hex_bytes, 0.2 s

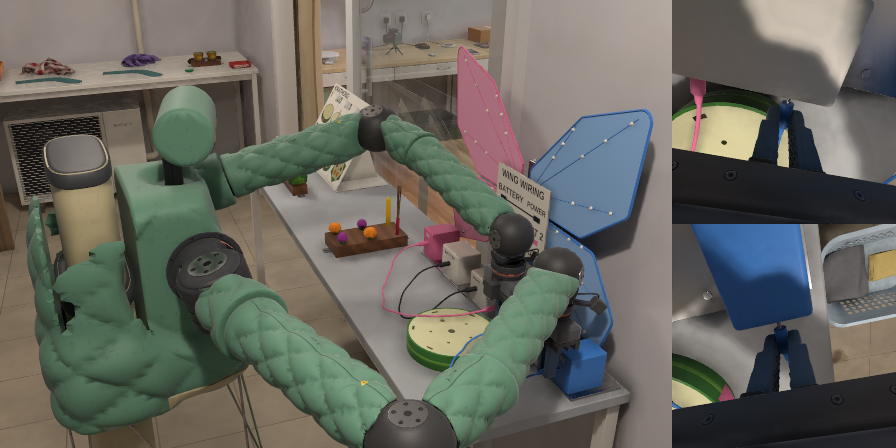R 382 803 1093, 0 100 0, 32 0 -95, 10. L 332 802 1243, 0 100 0, 32 0 -95, 11. Base. Camera 859, -1 41 91, 100 2 0

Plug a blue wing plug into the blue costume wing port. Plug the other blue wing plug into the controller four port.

8427F9801800800800FED8428017FD800800800FEE800800800
